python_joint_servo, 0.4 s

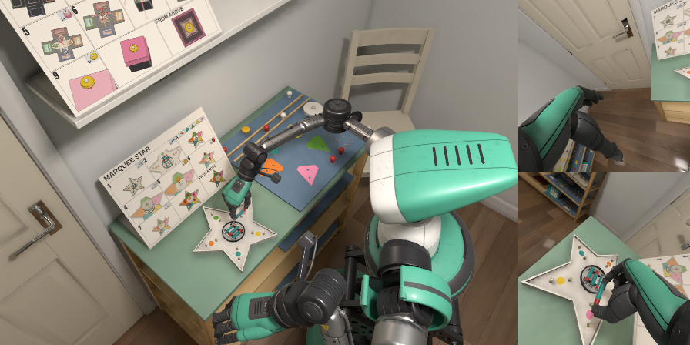R joints 91 47 -82 99 93 -56 -14, 545 -77 68, -2 0 -100, 46 89 -1, 26, tips 15 18 124, 15 73 125, 6 45 64, -10 42 57, -21 41 52. L joints 139 78 -67 107 92 -115 37, 382 371 427, 0 0 -100, -99 -16 0, 96, tips 15 12 123, 21 -106 124, 4 -106 125, -13 -107 122, -28 -104 102. Torso joints 182. Base. Camera 316 587 1158, 15 -61 -78, -97 -23 0
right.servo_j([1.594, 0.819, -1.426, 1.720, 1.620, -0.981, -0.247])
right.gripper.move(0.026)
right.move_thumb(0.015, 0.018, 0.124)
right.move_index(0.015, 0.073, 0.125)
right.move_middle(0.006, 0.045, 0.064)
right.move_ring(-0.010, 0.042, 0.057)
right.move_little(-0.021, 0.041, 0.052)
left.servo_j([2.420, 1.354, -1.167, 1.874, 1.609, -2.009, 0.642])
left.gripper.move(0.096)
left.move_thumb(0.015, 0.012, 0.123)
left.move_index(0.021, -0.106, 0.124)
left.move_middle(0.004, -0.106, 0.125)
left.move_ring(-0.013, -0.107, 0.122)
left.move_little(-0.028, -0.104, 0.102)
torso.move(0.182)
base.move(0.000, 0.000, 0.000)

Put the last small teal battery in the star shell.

right.servo_j([1.577, 0.648, -1.436, 1.549, 1.575, -0.956, -0.252])
right.gripper.move(0.011)
right.move_thumb(0.015, 0.025, 0.124)
right.move_index(0.016, 0.066, 0.124)
right.move_ring(-0.010, 0.042, 0.058)
right.move_little(-0.021, 0.040, 0.053)
left.servo_j([2.420, 1.354, -1.167, 1.874, 1.610, -2.009, 0.643])
base.move(0.000, 0.000, 0.001)
